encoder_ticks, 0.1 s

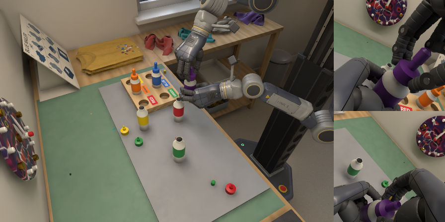R joints 50 98 -86 118 69 -67 57, 451 -113 260, -1 1 -100, 95 31 0, 24, tips 16 24 124, 24 64 125, 5 62 125, -10 42 56, -22 42 51. L joints -16 5 -27 106 -10 -40 89, 457 -130 185, 25 -89 -39, -96 -28 2, 17, tips 14 -27 123, 24 -57 124, 5 -61 124, -10 -43 56, -22 -42 51. Torso joints 631. Base. Camera 805 423 731, -31 -63 -71, -89 45 -1
2617,3166,1071,3395,2837,1287,2700,24,16,24,124,24,64,125,5,62,125,-10,42,56,-22,42,51,1868,2110,1746,3250,1933,1595,3061,17,14,-27,123,24,-57,124,5,-61,124,-10,-43,56,-22,-42,51,631,0,0,2048

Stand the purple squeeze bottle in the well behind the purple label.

2523,3194,1056,3396,2782,1131,2986,9,19,54,114,21,47,119,5,46,117,-10,42,56,-22,42,51,1777,2131,1731,3229,1643,1486,3367,2,17,-43,120,22,-50,122,5,-54,121,-10,-43,56,-22,-41,52,631,0,0,2048
